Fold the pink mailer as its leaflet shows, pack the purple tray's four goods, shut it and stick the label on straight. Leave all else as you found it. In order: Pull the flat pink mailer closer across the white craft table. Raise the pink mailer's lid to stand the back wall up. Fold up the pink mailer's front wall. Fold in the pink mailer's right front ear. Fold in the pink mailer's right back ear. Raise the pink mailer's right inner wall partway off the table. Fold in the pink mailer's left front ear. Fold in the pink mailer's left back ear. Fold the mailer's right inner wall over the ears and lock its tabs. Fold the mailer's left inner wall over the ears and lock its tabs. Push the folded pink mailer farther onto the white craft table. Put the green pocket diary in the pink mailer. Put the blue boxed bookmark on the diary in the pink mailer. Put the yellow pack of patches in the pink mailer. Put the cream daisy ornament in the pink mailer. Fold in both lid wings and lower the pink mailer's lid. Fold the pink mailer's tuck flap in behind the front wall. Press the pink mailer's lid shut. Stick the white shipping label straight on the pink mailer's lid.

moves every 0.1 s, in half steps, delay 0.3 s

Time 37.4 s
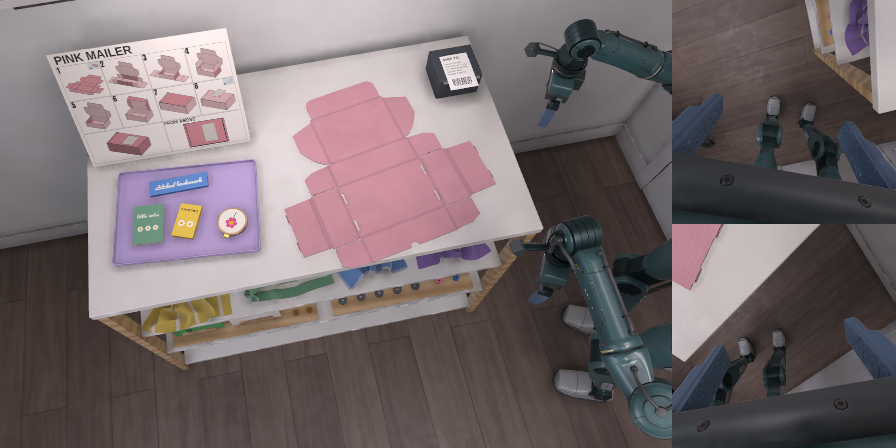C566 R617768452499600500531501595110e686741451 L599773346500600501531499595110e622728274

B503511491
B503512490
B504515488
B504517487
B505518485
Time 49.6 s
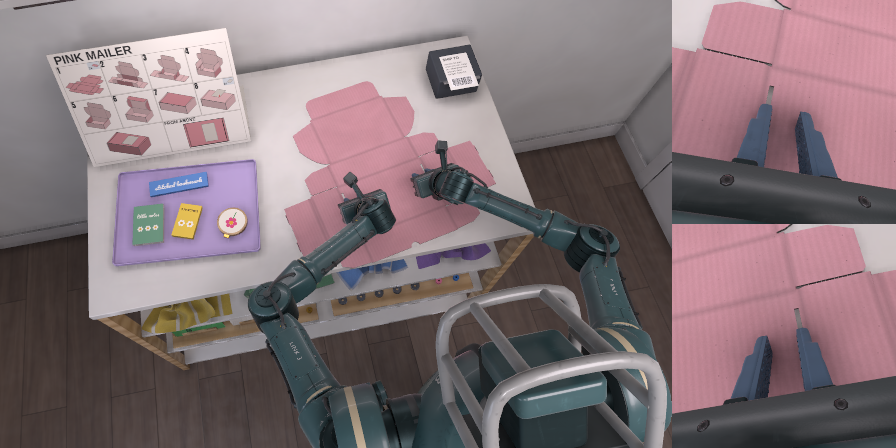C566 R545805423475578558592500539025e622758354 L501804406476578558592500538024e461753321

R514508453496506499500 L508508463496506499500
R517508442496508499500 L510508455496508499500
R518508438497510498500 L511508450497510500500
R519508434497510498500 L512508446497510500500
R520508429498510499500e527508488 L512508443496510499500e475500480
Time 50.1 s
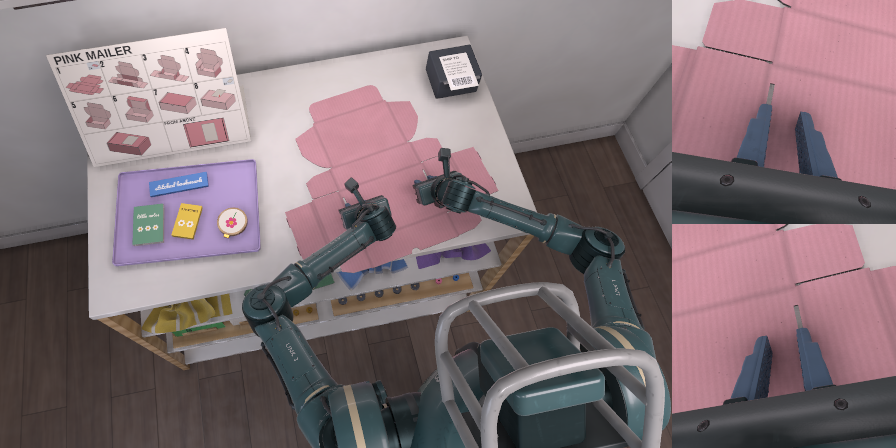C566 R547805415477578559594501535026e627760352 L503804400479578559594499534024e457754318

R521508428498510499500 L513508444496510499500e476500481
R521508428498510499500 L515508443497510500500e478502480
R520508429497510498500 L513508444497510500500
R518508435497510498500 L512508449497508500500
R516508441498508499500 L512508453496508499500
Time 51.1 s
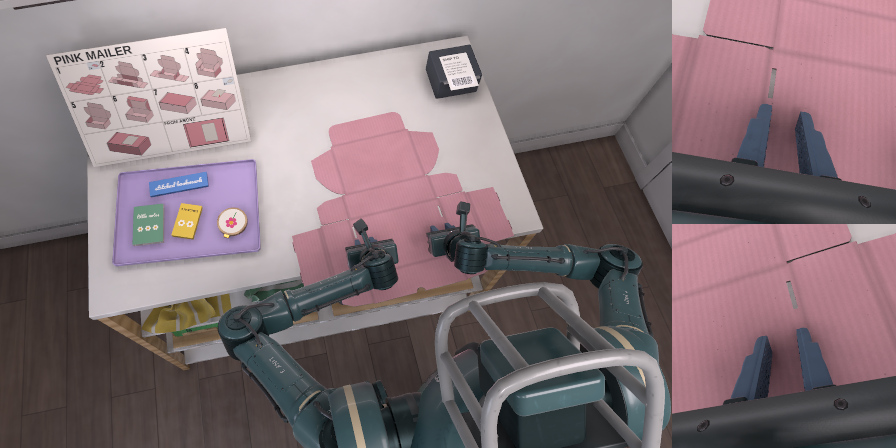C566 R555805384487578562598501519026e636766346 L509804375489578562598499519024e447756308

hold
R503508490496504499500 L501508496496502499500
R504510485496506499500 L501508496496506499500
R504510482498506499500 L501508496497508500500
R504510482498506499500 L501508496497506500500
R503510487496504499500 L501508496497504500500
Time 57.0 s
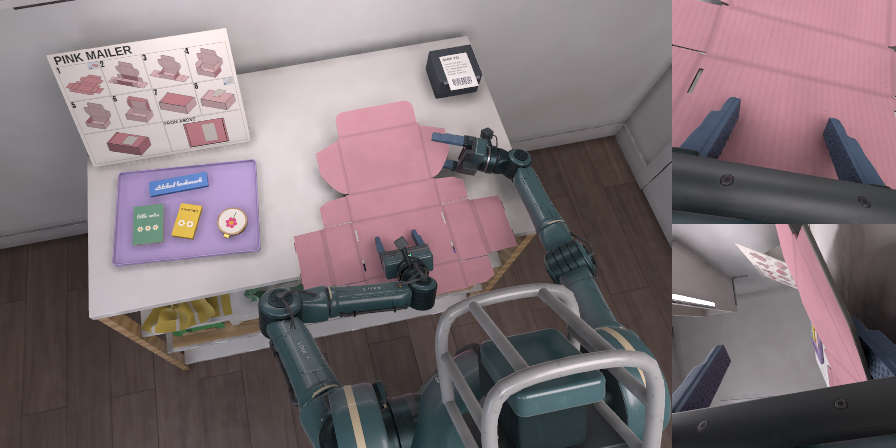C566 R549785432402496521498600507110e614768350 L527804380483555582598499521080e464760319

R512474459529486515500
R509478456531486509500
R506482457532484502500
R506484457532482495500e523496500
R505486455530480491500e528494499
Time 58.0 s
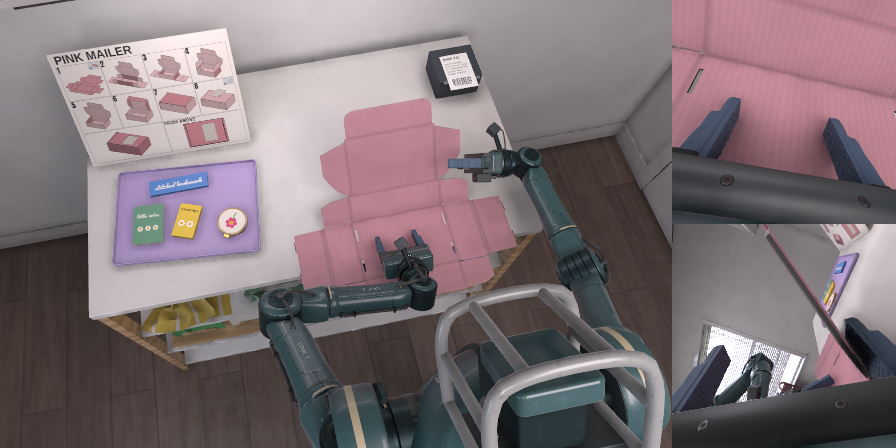C566 R552772412401488488484583553110e624772346 L527804380483555582598499521080e464760319

R515500433525496497500
R515508433527498495500
R512516433527498491500
R512526433528498487500
R511532437528496484500
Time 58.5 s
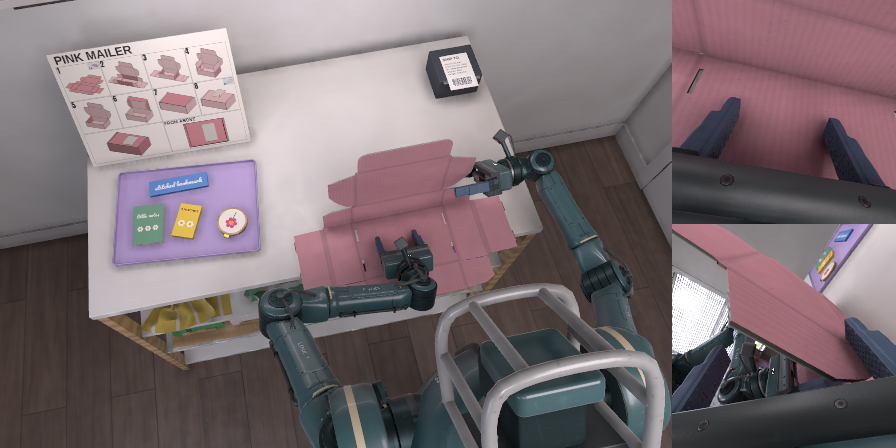C566 R555770394402502478486569571110e639776337 L527804380483554582598499521080e464760319

R511540440528496484500
R509542446527496485500
R505528468517496491500
R502510491
hold
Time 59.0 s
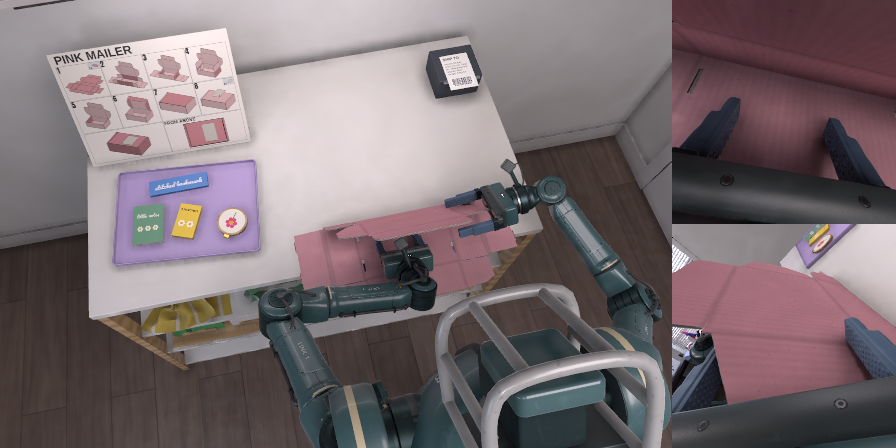C566 R557777376404521479492548587110e651778326 L527804380483554582598499521080e464760319

R499498504496500499500
R501486521488502506500
R509472540480502510500e487492523
R534474547480502510500
R561482543485502506500
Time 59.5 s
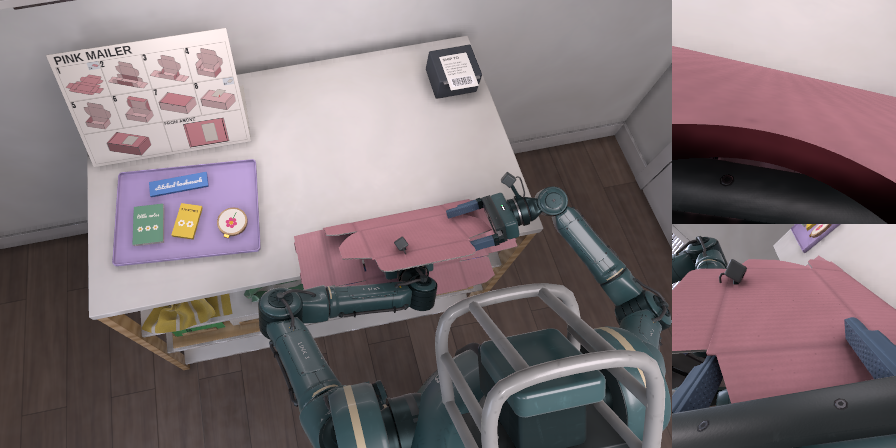C566 R557779374405524479492545589110e651778326 L527804380483555582598499521080e464760319

R574488538488502506500
R572490534491502505500
R547494522
R515498510497500500500
hold
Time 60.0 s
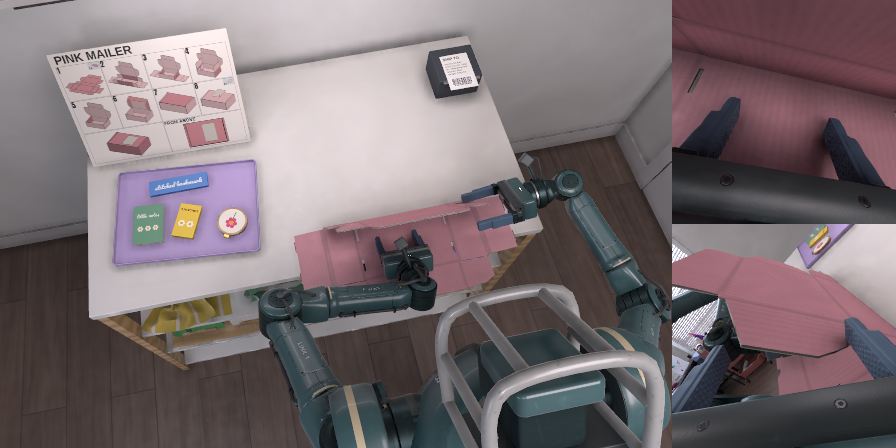C566 R571773385403513478490557582110e653775328 L527804380483555582598499521080e464760319

hold
hold
hold
hold
R498504503
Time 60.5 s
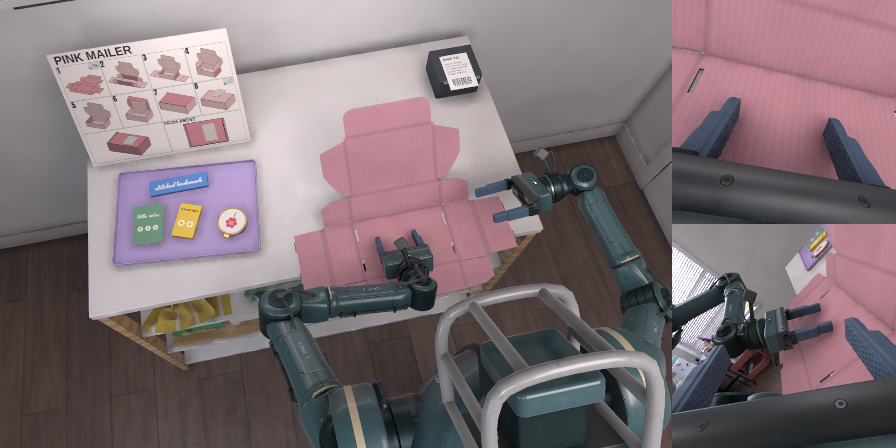C566 R575772386403512478489558581110e653774329 L527804380483555582598499521080e464760319

hold
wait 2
R518532474518506484460 L494526498477498497500
R539562444535512469460 L496528499462500493500e495486503
R549574432541514464460 L496528499456500491500e495482506
R549572434543514465460e592446409 L497528498456500491500e498484506
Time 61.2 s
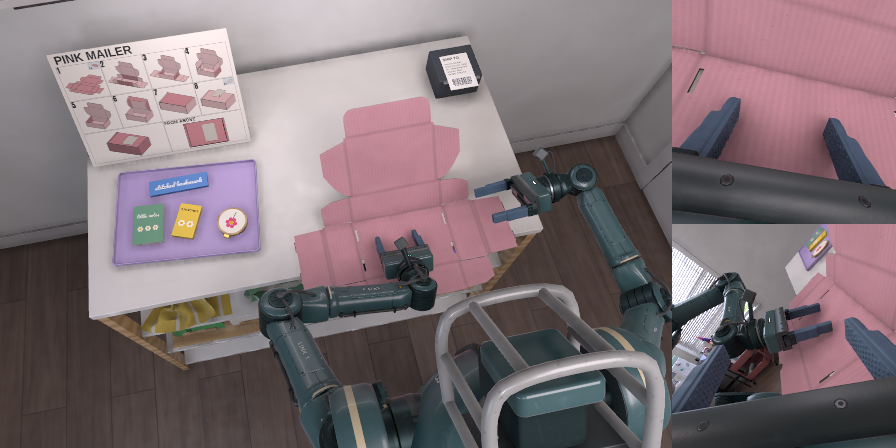C566 R575773386403514479490557582110e656774326 L527804380483556581598499521080e464759320

R545566439539512467460 L495528496458500492500
R542558444535510469460e569414435 L495528496462500493500
R537560450531512471460e558406449 L495528496465500493500
R533570455525518474460e544410461 L495528496464500494500
R523572462520524480460e527428475 L495528496464500494500
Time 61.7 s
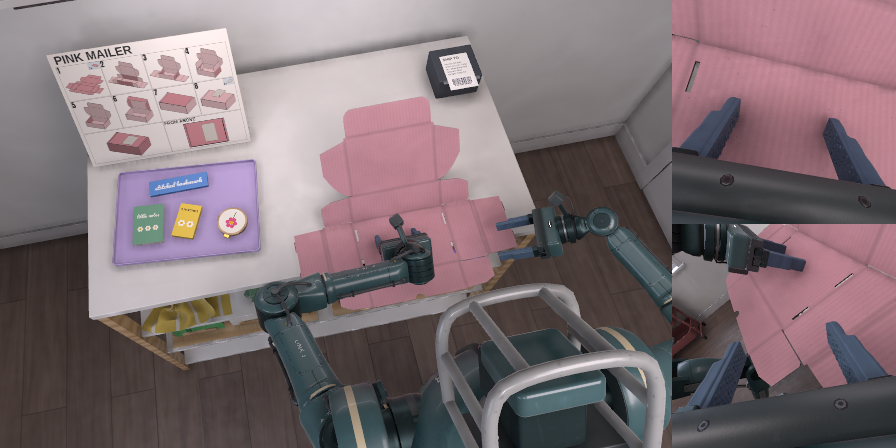C566 R587791368413549503515522596069e678758303 L527804381488580559598499521080e464754322

R509566476511526489460e512460494 L495528496465500493500
R499560489504528495463e500498500 L495528496467500494500
R491550493500526497500e494536485 L495528496469500494500
R483536492498524499500e486570456 L497528495472500496500
R481526495498526499500e475594432 L497528495474500495500
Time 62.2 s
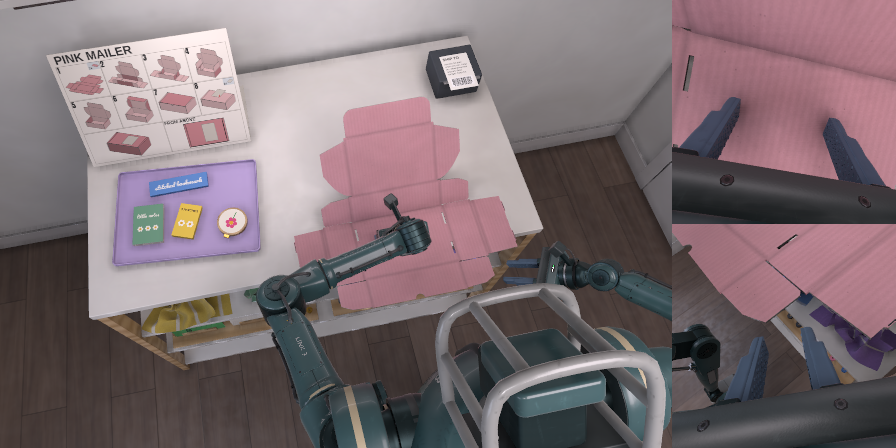C566 R592809358426561528536500593024e684744298 L527805381493594535598499521080e466752324

R475522496500528497500 L494528495471500495500
R465518493498532496500 L494528495467500494500
R451512492498538496500 L497528495469500494500
R436508488498538496500 L497526495482500496500
R420504485498532496500 L497526495493500499500
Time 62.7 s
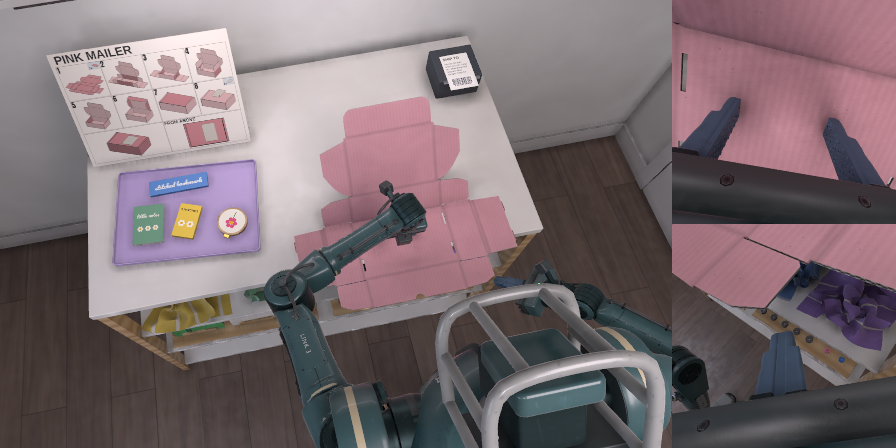C566 R586817355435562544557500582000e674771279 L527805381498599511598499521080e471751327

R406502487498520499500
R405494489
R425478492500496500500
R450460496500486500500
R475446503500480500500
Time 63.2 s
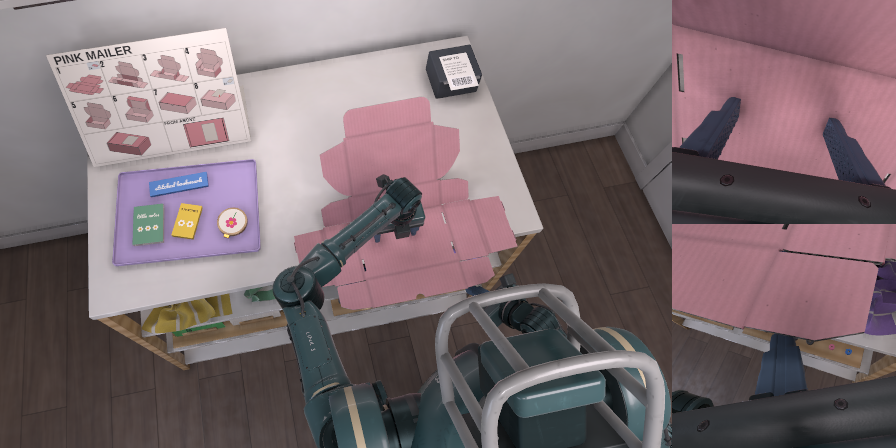C566 R566818351450564558576501565000e640796264 L527805381500600501598499521080e473750328

R489436511500476500500
R494436521500474500500
R494438531500474500500
R492444539500476500500
R489456550500478500500
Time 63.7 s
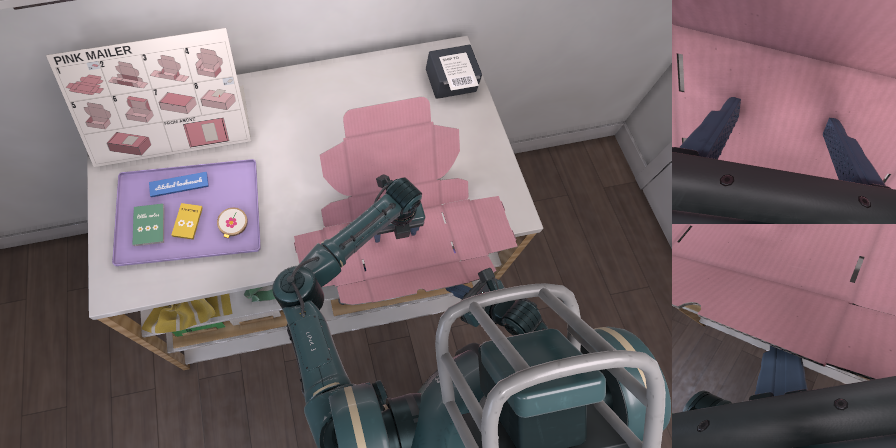C566 R557806351442564550566500575000e640799279 L527805381500600501598499521080e473751328

R486468560502478501500e494490585
R485480564503478502500e493486573
R485498567503478502500e496484563
R489508560503482502500e496486548
R494506536503490502500
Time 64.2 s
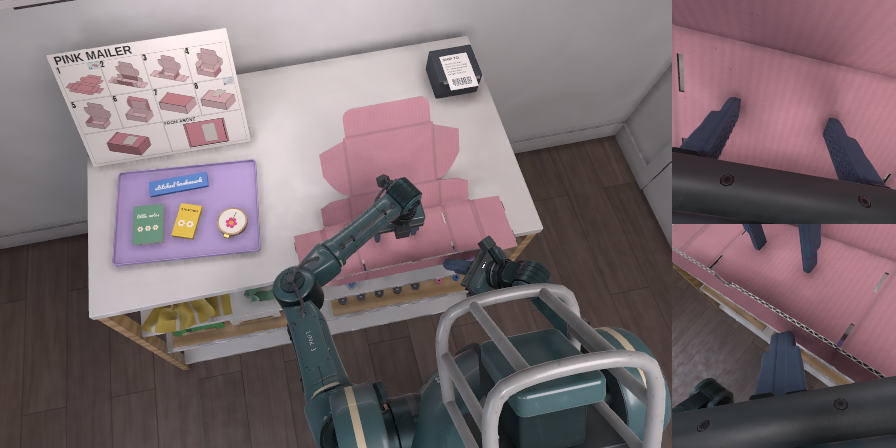C566 R554796362433565536548501588000e640796302 L527805381500600501598499521080e473750328

hold
hold
R508502499503500500500
R524498470503494500500
R542500444500486500500
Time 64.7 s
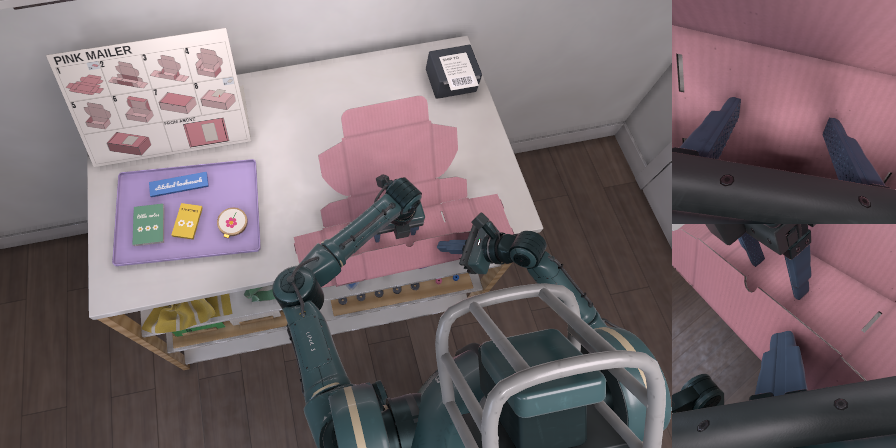C566 R552796370429564529538501593000e639794309 L527805382500600501598499521080e473750328

R556504435500476500500
R563508443500468500500e577464461
R564512454498462499500e569460470
R562514470498460499500e557460486
R556514488500462500500
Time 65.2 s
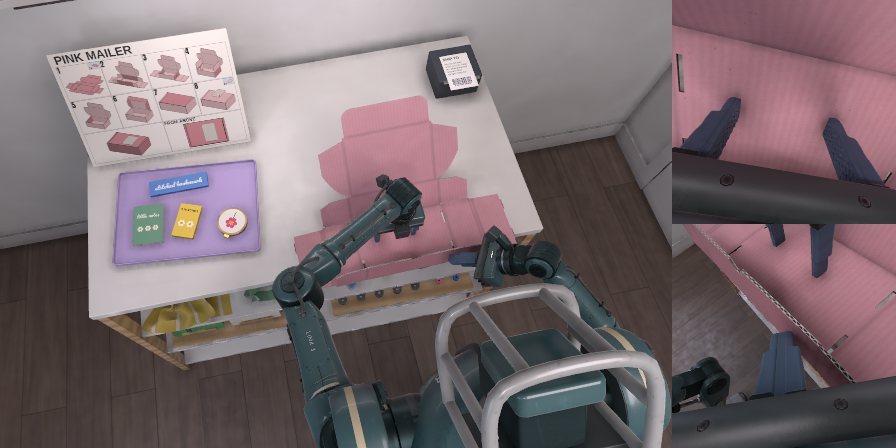C566 R561796358426564520525500597000e654789300 L527805381500600501598499521080e473750328

R550516501499462502500
R545516510499460502500
R537512514500466500500
hold
hold
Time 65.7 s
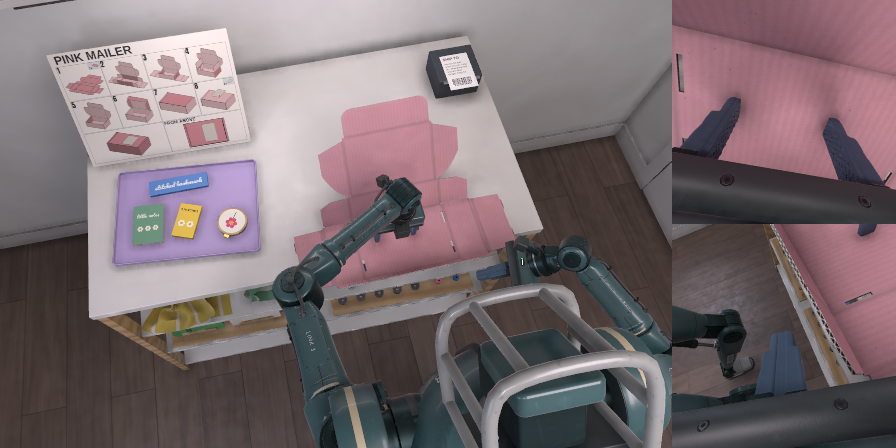C566 R576799353423564493490500600000e663781301 L527805381500600501598499521080e473750328

R499502502
R500502503
R499502512
R497502533498498499500
R493500551
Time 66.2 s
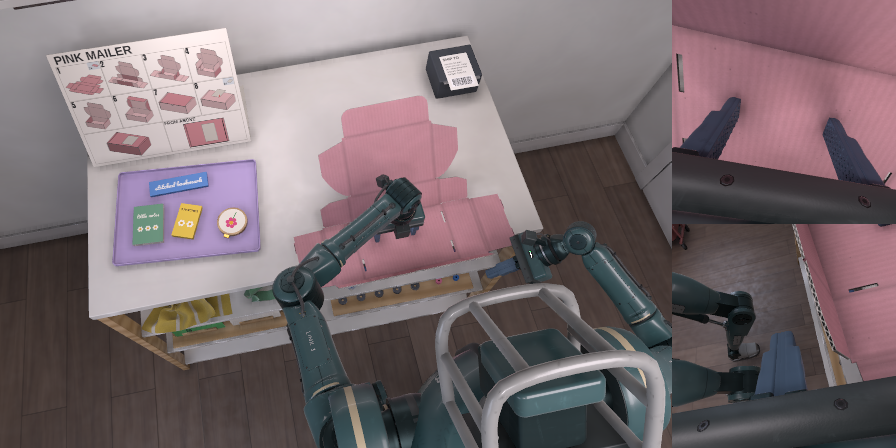C566 R580800354425564484479499598000e663780303 L527805381500600501598499521080e473750328

R490498558500498500500
R487498559
R479498555501500496500
R472498552502500491500
R464498546503500490500
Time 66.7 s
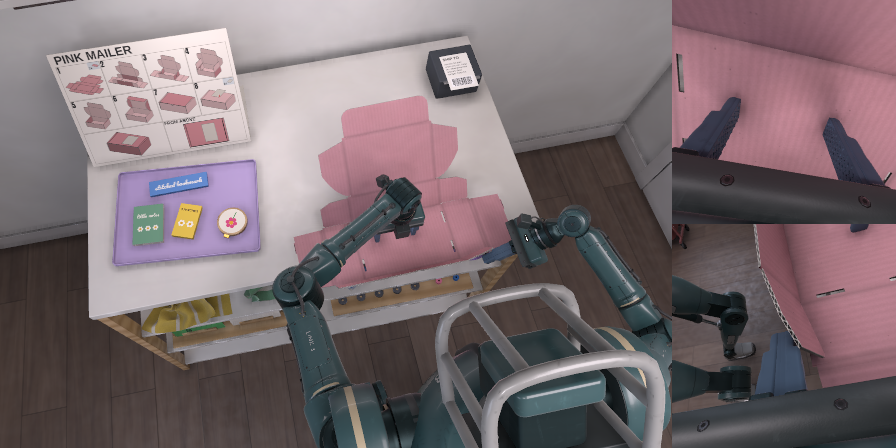C566 R578800367425564483478500597000e657781314 L527805381500600501598499521080e473750328

R457498535504500488500
R449500523502500491500
R446502511502496494500
R448506498503484492500
R450506486503476490500
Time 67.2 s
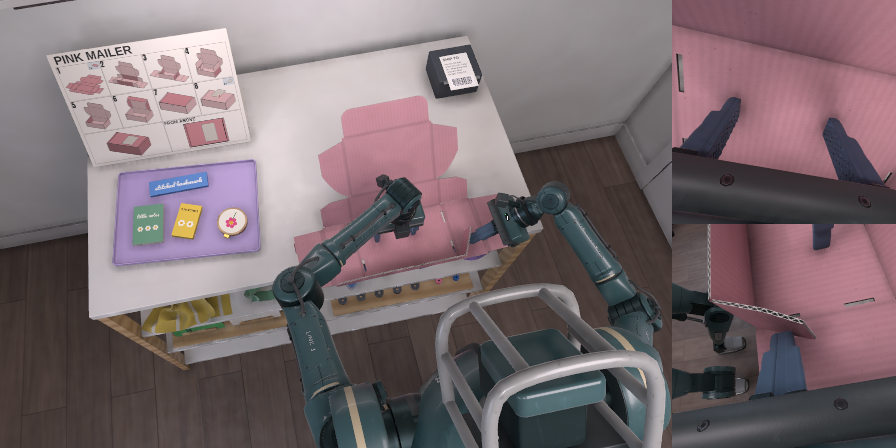C566 R568799377431571484477500597000e646781327 L527805381500600501598499521080e473750328

R453508476503472490500
R458508467503470492500
R464510459502470497500
R473510463500474500500
R486506479500484500500
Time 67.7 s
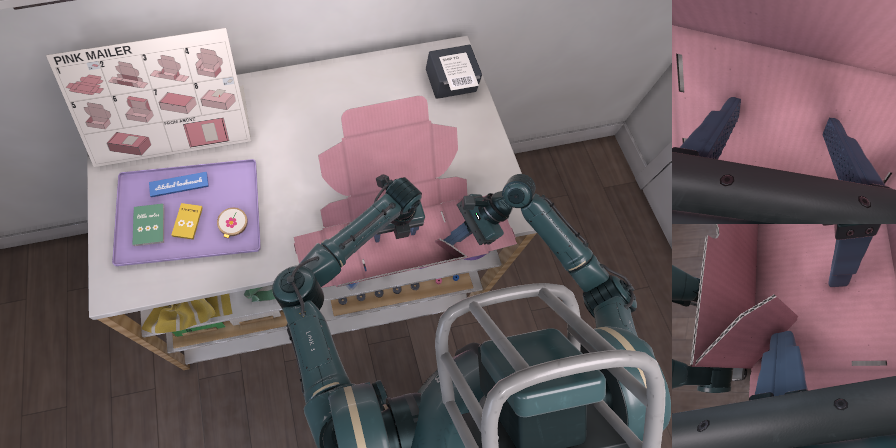C566 R555801372442576472456500590000e635780335 L527805381500600501598499521080e473750328

R499502507499500502500
R511496544498520503500
R517494572495534506500
R520492582495536509500
R524492580496536512500
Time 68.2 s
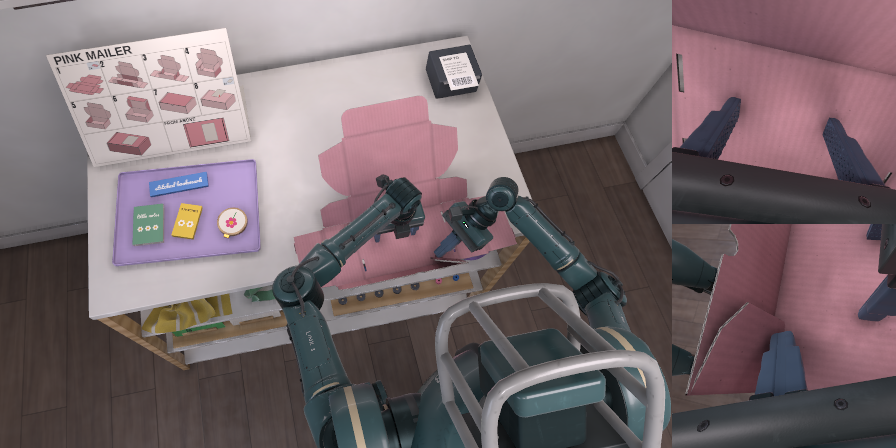C566 R553802371443576468451500587000e633780336 L527805381500600501598499521080e473750328

R535492576496532515500
R548492568496526515500
R561492561496518515500
R568494556496514515500
R567494560497514513500
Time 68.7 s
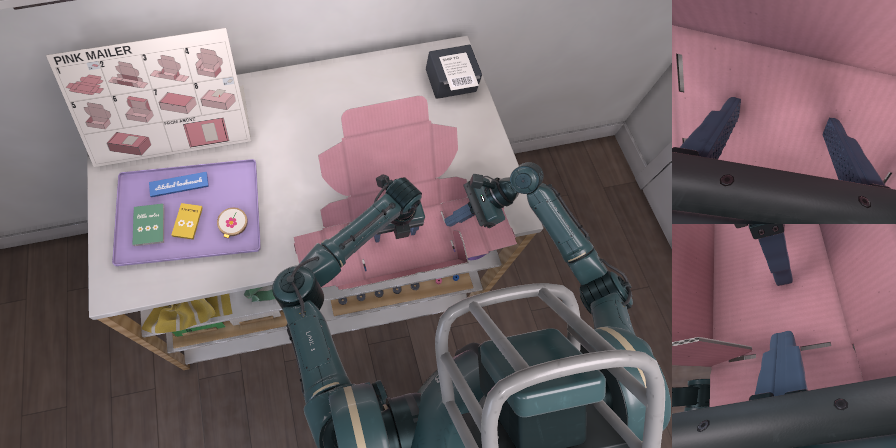C566 R562799391427567485479499598000e636779336 L527805381500600501598499521080e473750328

R558494569497514510500
R537496575498512509500
R518500580499510507500
R496506583
R476510573
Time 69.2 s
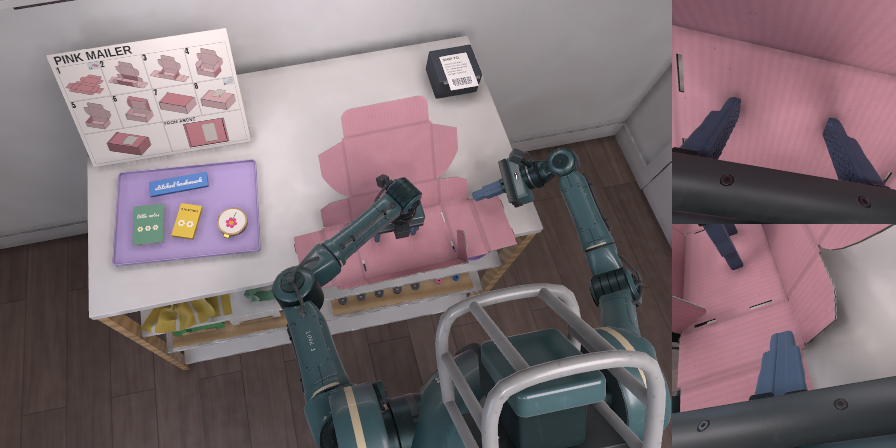C566 R578797408419558493492500600000e638774339 L527805381500600501598499521080e473750328

R457510545
R446510516
R451512487
R464510464
R488502450
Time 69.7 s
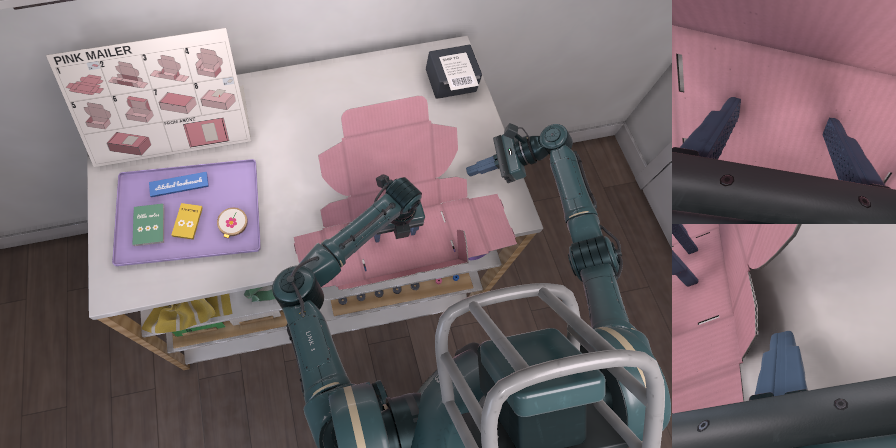C566 R572798423418557496494500600000e623764351 L527805381500600501598499521080e473750328

R502492443
R500492442498500499500
R487492442498502499500
R470490448500506500500
R453492456499510502500
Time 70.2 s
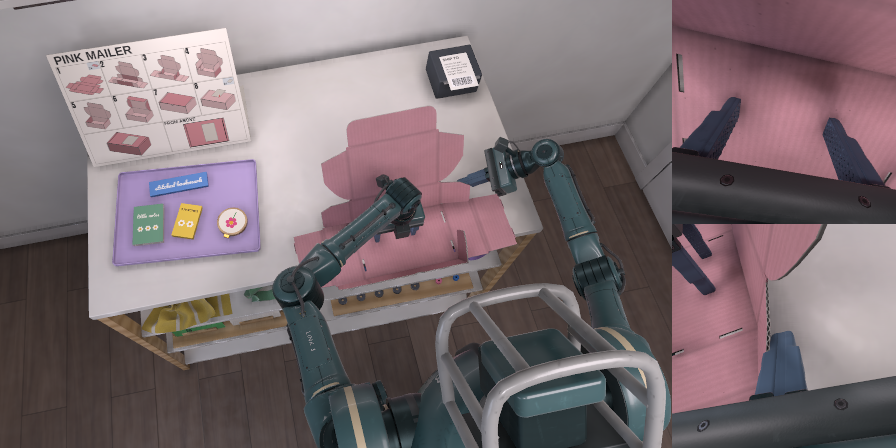C566 R568797410418557496495499600000e632775341 L527805381500600501598499521080e473750328

R445494472499516502500
R441498487498522499500
R439504503498526496500
R439508513499526492500
R443514524499522489500
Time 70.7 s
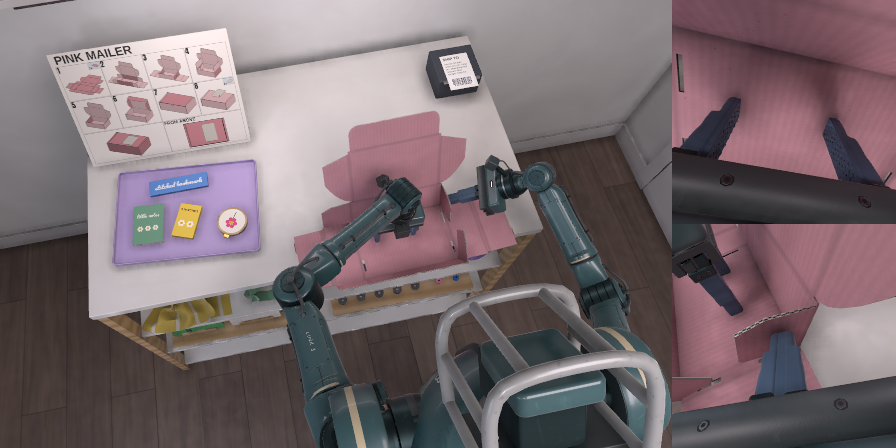C566 R557794400419558507508500600000e634782333 L527805381500600501598499521080e473750328

R449518529499518489500
R471512521498510493500
R493504502500500497500
R514498473500484497500
R524492447499470494500
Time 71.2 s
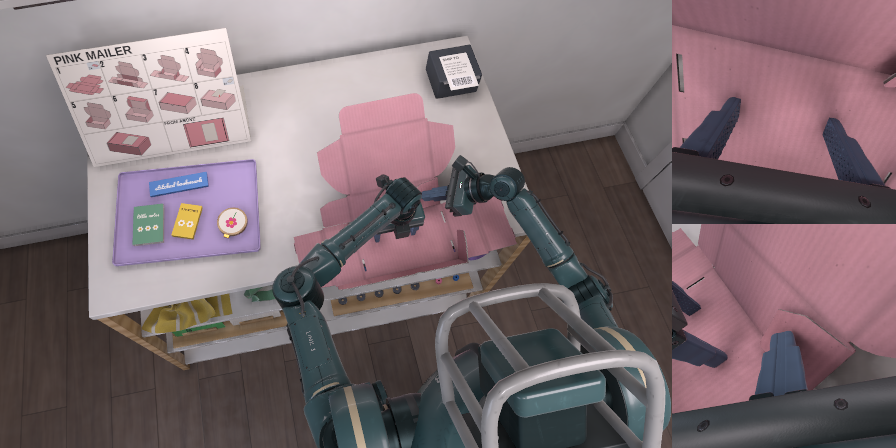C566 R543797405426564520526500597000e625783336 L527805381500600501598499521080e473750328

R523484442499464492500
R518476445499462492500
R510464455499464489500
R504460465499468489500
R501474483499480492500
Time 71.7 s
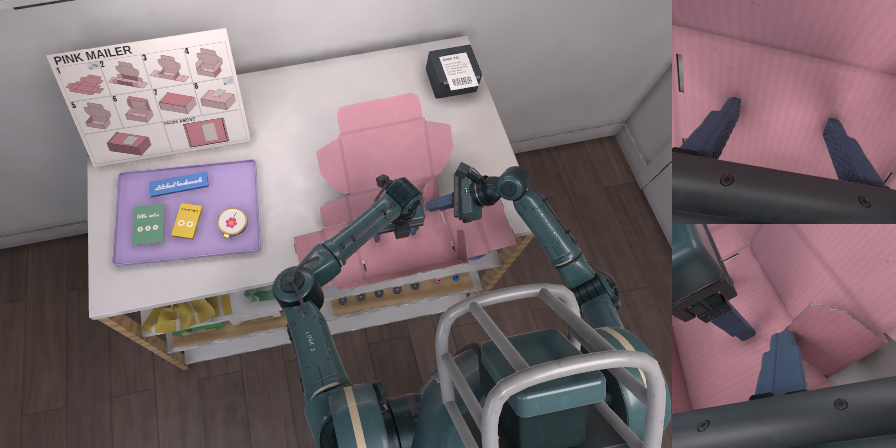C566 R548793393427568502501499600000e631781336 L527805381500600501598499521080e473750328

hold
R499500502
hold
hold
hold
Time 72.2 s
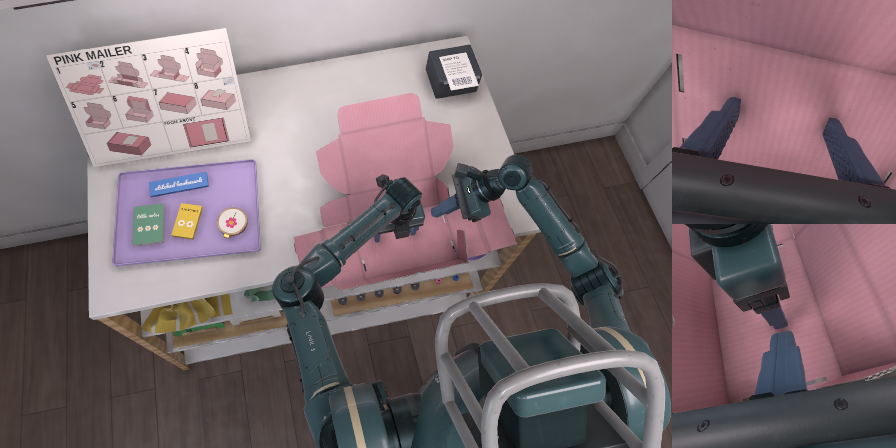C566 R548787388431572491486500599000e630776340 L527805381500600501598499521080e473750328

R503496502500500500540
R520466498500504500540
R543436493500514500540
R572448493500530503540
R596478491500542503538
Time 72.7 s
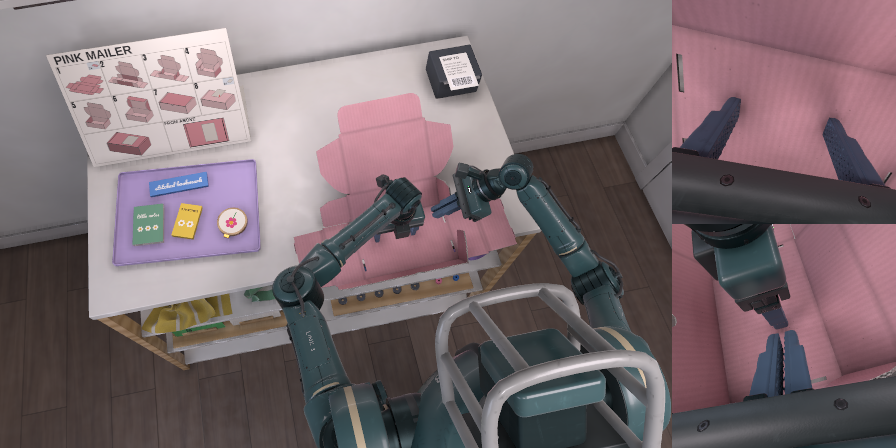C566 R550784387431572491488500599013e631776341 L527805381500600501598499521080e473750328

R605498489499548502500
R607502487496552502500
R601510488484552508500
R590520489473548515500
R576528491465542518500
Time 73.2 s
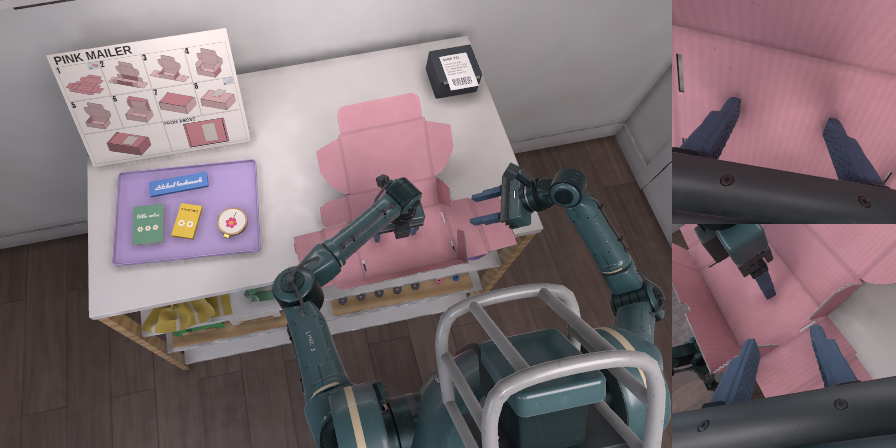C566 R575777384432571518526500597058e654776325 L527805381500600501598499521080e473750328

R565534492458538521500e521514440
R559536493454538523500
R556536493455538525500
R553536494456536524500
R555536495456536524500
